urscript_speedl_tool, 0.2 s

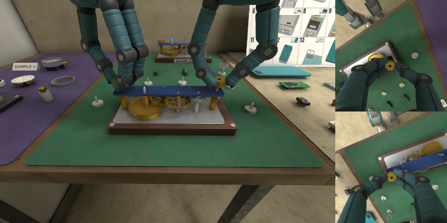R 81 84 203, 0 100 -1, -96 0 30, 12, tips 0 -16 145, 12 12 146, -12 15 146. L -79 86 206, 1 100 -1, -84 1 55, 13, tips 0 15 145, 12 -14 146, -12 -14 147. Base. Head 0 37. Camera 166, 0 60 80, 100 0 0

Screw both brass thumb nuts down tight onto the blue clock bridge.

speedl(in_tool([-0.002, 0.001, 0.012, 0.00, 0.00, 0.00]), a=5) # right
rq_move(255) # right
set_thumb([0.000, 0.000, 0.000]) # right
set_index([0.000, 0.000, 0.000]) # right
set_middle([0.000, 0.000, 0.000]) # right
speedl(in_tool([-0.004, 0.000, 0.013, 0.00, 0.00, 0.00]), a=5) # left
rq_move(255) # left
set_thumb([0.000, 0.000, 0.000]) # left
set_index([0.000, 0.000, 0.000]) # left
set_middle([0.000, 0.005, -0.009]) # left
set_base([0.000, 0.000, 0.00])
set_head([0.00, 0.00])
